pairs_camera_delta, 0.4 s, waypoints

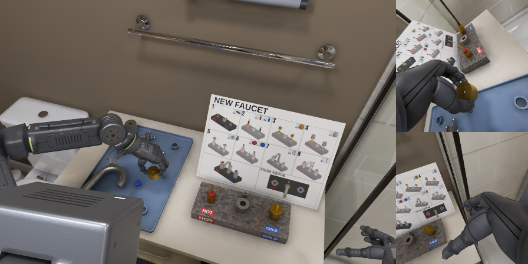R 337 236 641, -53 5 85, 80 -28 52, 81, tips 13 -10 103, 18 89 104, 3 90 105, -11 90 102, -24 88 86. L -137 122 916, -1 69 73, -100 0 -1, 31, tips 13 -15 104, 20 -59 105, 5 -59 105, -8 -33 49, -18 -33 45. Base. Camera 885, 1 -69 -72

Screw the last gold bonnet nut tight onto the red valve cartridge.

R: position x=+0 y=+0 z=+0 | L: position x=+73 y=-40 z=-64 rotation rx=-0.3 ry=-5.1 rz=-5.4 grip=-15 thumb thumb_x=+2 thumb_y=-17 thumb_z=-4 index index_x=-1 index_y=+9 index_z=-2 middle middle_x=+0 middle_y=+7 middle_z=-2 ring ring_x=+0 ring_y=-1 ring_z=-2 little little_x=+0 little_y=-1 little_z=-1 | base forward=+0 left=+0 turn_left=+0.0
